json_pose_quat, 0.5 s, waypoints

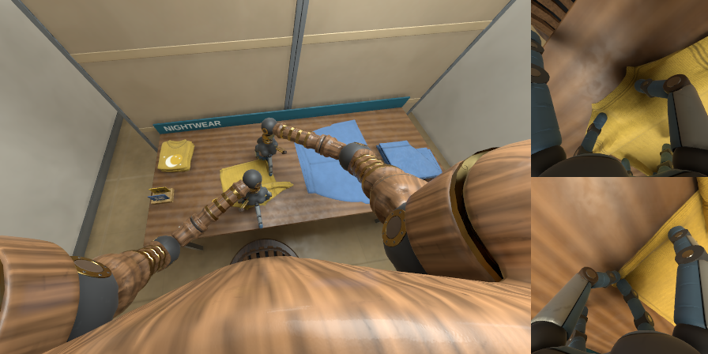R 695 -104 29, 0 8 -100, -14 99 8, 0, tips 0 -11 177, 116 0 177, 0 7 174, -116 0 177. L 430 -9 19, 0 0 -100, -6 100 0, 80, tips 0 50 178, 146 0 157, 0 -49 178, -146 0 157. Base. Camera 98 -11 970, 44 -7 -89, -16 -99 0
{"right": {"position": [0.695, -0.104, 0.029], "rotation": [0.005, -0.071, 0.997, 0.042], "gripper": 0.000, "thumb": [0.000, -0.011, 0.177], "index": [0.116, 0.000, 0.177], "middle": [0.000, 0.007, 0.174], "ring": [-0.116, 0.000, 0.177]}, "left": {"position": [0.430, -0.009, 0.019], "rotation": [0.000, -0.029, 1.000, 0.000], "gripper": 0.080, "thumb": [0.000, 0.050, 0.178], "index": [0.146, 0.000, 0.157], "middle": [0.000, -0.049, 0.178], "ring": [-0.146, 0.000, 0.157]}, "base": [0.000, 0.000, 0.000]}

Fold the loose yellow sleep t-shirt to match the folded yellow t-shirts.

{"right": {"position": [0.696, -0.104, 0.029], "thumb": [0.000, 0.012, 0.160], "index": [0.115, 0.000, 0.177], "middle": [0.000, -0.022, 0.151]}, "left": {"position": [0.431, -0.009, 0.016], "rotation": [0.000, -0.029, 1.000, 0.001], "gripper": 0.055, "thumb": [0.000, 0.039, 0.177], "index": [0.134, 0.000, 0.167], "middle": [0.000, -0.036, 0.175], "ring": [-0.134, 0.000, 0.167]}}
